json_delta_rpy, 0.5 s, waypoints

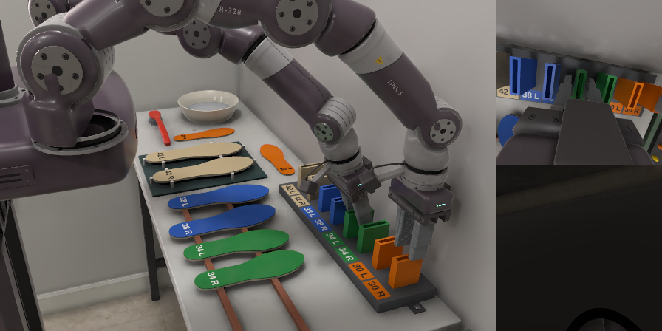R 556 -325 103, 1 0 -100, 0 -100 0, 30. L 555 -167 71, 35 1 -94, 1 -100 0, 30. Base. Camera 75 -867 598, 30 84 -46, 94 -33 0

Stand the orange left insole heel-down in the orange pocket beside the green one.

{"right": {"position": {"x": -0.1, "y": 0.0, "z": 0.1}, "rotation": {"roll": -0.1, "pitch": 0.0, "yaw": 0.0}}, "left": {"position": {"x": -0.4, "y": 3.3, "z": 31.8}, "rotation": {"roll": 0.1, "pitch": 0.6, "yaw": -3.1}, "grip": 0.63}, "base": {"forward": 0.0, "left": -0.1, "turn_left": 0.0}}
